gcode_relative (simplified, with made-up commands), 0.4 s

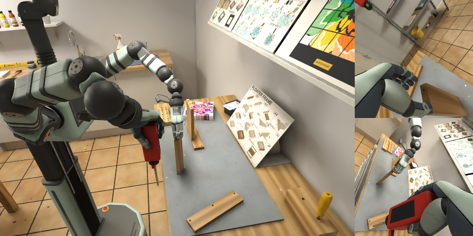R 514 -350 474, 5 6 -100, 35 94 7, 31, tips -7 17 101, 19 56 104, 6 64 105, -13 61 101. L 537 -6 249, 0 -1 -100, -15 99 -1, 47, tips 13 -10 105, 17 -69 105, 3 -70 105, -10 -70 102. Base. Camera 662 -794 816, -12 84 -53, 99 10 -7

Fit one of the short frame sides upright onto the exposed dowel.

T1 G91 G1 X0.0 Y0.0 Z0.0 A0.0 B0.0 C0.0 S16.1
T2 G91 G1 X0.9 Y-1.2 Z-1.8 A0.2 B0.1 C15.1 S44.6
T2 M100 (thumb) 0.0 -1.6 0.1
T2 M100 (index) 0.0 0.2 0.0
T2 M100 (middle) 0.0 -1.0 0.1
